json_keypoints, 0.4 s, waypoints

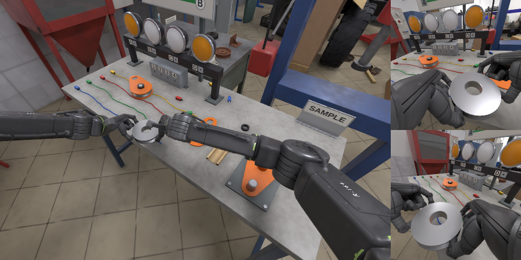R 569 145 948, 3 57 -82, 100 -5 0, 23, tips 10 16 90, 13 65 91, 5 38 52, -9 36 47, -18 35 42. L 571 216 948, -1 -58 -82, -100 2 0, 22, tips 10 -16 90, 13 -64 91, 6 -37 53, -9 -35 47, -18 -35 43. Base. Head 0 49. Camera 135 4 1460, 66 0 -75, 0 -100 0
{"right": {"points": [566.1, 76.1, 1046.4, 547.8, 145.6, 948.0, 590.8, 143.6, 947.9], "thumb": [9.8, 15.6, 90.2], "index": [13.3, 64.7, 90.6], "middle": [5.1, 37.8, 52.4], "ring": [-8.9, 35.8, 46.7], "little": [-18.5, 35.3, 42.4]}, "left": {"points": [573.3, 285.0, 1046.1, 550.5, 216.4, 948.0, 592.5, 215.6, 947.8], "thumb": [9.6, -16.3, 90.4], "index": [13.4, -64.2, 90.8], "middle": [5.6, -37.4, 52.8], "ring": [-8.5, -35.2, 47.3], "little": [-18.3, -35.2, 42.5]}, "base": [0.0, 0.0, 0.000], "head": [0.000, 0.849]}

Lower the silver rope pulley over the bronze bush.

{"right": {"points": [524.7, -84.3, 1043.9, 513.2, -14.5, 946.0, 540.9, -16.1, 945.5], "thumb": [13.3, 21.5, 89.6], "index": [14.1, 57.4, 89.4], "ring": [-9.1, 36.0, 46.4], "little": [-17.9, 34.4, 42.9]}, "left": {"points": [535.8, 114.8, 1043.9, 517.1, 46.9, 945.8, 543.8, 45.3, 945.4], "thumb": [13.5, -22.7, 89.3], "index": [14.2, -57.2, 89.1], "middle": [5.6, -37.5, 52.7], "ring": [-8.5, -36.2, 46.3], "little": [-18.0, -35.2, 42.4]}, "base": [0.2, 0.0, 0.000]}
